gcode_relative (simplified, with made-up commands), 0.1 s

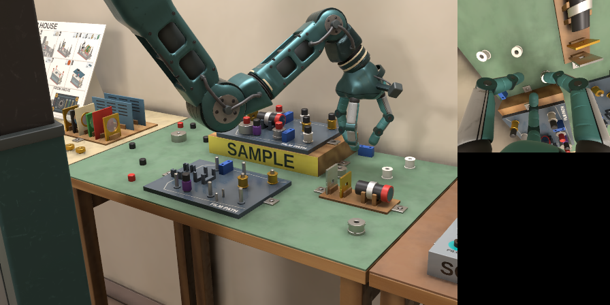R 539 -117 80, -1 0 -100, -82 57 1, 40, tips 0 -28 152, 25 14 152, -25 14 153. Base. Camera -327 -869 480, 54 76 -35, 80 -60 -6

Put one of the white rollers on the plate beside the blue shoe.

G91 G1 X21.1 Y-8.5 Z-3.8 A0.0 B0.0 C0.0 S40.1
